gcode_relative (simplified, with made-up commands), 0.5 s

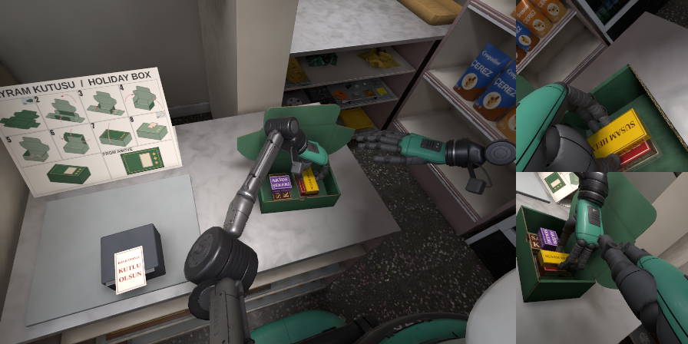R 428 -263 163, 21 20 -96, 71 64 29, 29, tips 60 102 74, 27 141 100, 4 152 103, -17 139 103, -41 119 90. L 513 -101 67, 0 0 -100, 15 99 0, 31, tips 15 -23 124, 24 -69 125, 6 -70 125, -10 -43 56, -22 -42 51. Base. Camera 148 205 696, 54 -21 -81, -29 -95 5

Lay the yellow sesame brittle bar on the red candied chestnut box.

T1 G91 G1 X0.0 Y0.0 Z0.0 A0.0 B0.0 C0.0 S29.7
T1 M100 (thumb) -3.2 1.5 0.2
T1 M100 (ring) -0.1 3.2 -3.2
T1 M100 (little) 0.7 3.2 -3.1
T2 G91 G1 X0.0 Y0.0 Z0.0 A0.0 B0.0 C0.0 S34.4
T2 M100 (thumb) -1.3 16.9 3.4
T2 M100 (index) 0.7 -8.8 1.9
T2 M100 (middle) 0.3 -7.1 2.0
